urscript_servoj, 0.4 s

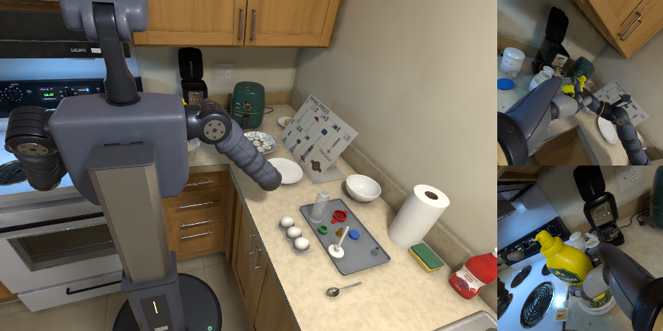R joints -5 41 -4 129 54 -42 65, 480 -163 1113, 23 88 -43, 97 -25 0, 45, tips 15 14 124, 20 73 125, 3 74 125, -13 73 121, -28 70 109. L joints 27 22 -42 130 45 -51 81, 394 -101 1208, -24 -94 -26, -97 25 0, 0, tips 33 -78 95, 29 -110 122, 5 -40 64, -10 -37 59, -22 -38 55. Torso joints 831. Base. Camera -630 -115 1719, 75 -26 -61, -26 -96 9
servoj([-0.0853, 0.7227, -0.0623, 2.2443, 0.9458, -0.7303, 1.1261]) # right
rq_move(136) # right
set_thumb([0.015, 0.014, 0.124]) # right
set_index([0.020, 0.073, 0.125]) # right
set_middle([0.003, 0.074, 0.125]) # right
set_ring([-0.013, 0.073, 0.121]) # right
set_little([-0.028, 0.070, 0.109]) # right
servoj([0.4766, 0.3814, -0.7364, 2.2768, 0.7827, -0.8828, 1.4155]) # left
rq_move(255) # left
set_thumb([0.033, -0.078, 0.095]) # left
set_index([0.029, -0.110, 0.122]) # left
set_middle([0.005, -0.040, 0.064]) # left
set_ring([-0.010, -0.037, 0.059]) # left
set_little([-0.022, -0.038, 0.055]) # left
set_torso([0.831])
set_base([0.000, 0.000, 0.0000])

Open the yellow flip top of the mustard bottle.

servoj([-0.0841, 0.7265, -0.0627, 2.2420, 0.9558, -0.7268, 1.1219]) # right
rq_move(176) # right
set_thumb([0.018, 0.044, 0.118]) # right
set_index([0.020, 0.059, 0.122]) # right
set_middle([0.004, 0.065, 0.123]) # right
set_ring([-0.013, 0.069, 0.121]) # right
set_little([-0.029, 0.069, 0.109]) # right
servoj([0.4716, 0.3641, -0.7461, 2.2757, 0.7576, -0.8888, 1.4204]) # left
set_thumb([0.033, -0.079, 0.095]) # left
set_middle([0.005, -0.040, 0.065]) # left
set_base([0.000, 0.000, 0.0001])
